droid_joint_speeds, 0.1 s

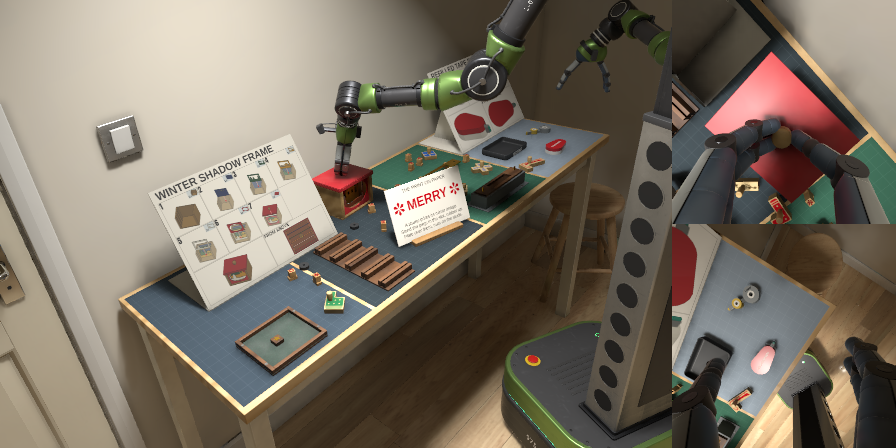R joints 15 -2 105 40 -85 106, 501 -256 1016, 13 0 -99, -51 -86 -6, 126, tips 0 -75 146, 12 74 147, -12 74 147. L joints 49 20 65 36 -67 92, 485 619 942, 5 20 -98, 91 -42 -4, 11, tips 0 14 145, 12 -12 147, -12 -15 146. Torso joints 827. Base. Camera -852 1083 1590, 82 -26 -51, -36 -93 -9

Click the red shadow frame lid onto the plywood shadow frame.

[0.00, 0.00, 0.00, 0.00, 0.00, 0.00, 0.00, 0.000, 0.000, 0.000, 0.000, 0.000, 0.000, 0.000, 0.000, 0.000, 0.01, 0.01, -0.07, 0.02, 0.04, -0.04, 1.00, 0.000, 0.000, 0.000, 0.000, 0.000, 0.000, 0.000, 0.000, 0.000, 0.000, 0.000, 0.000, 0.00]
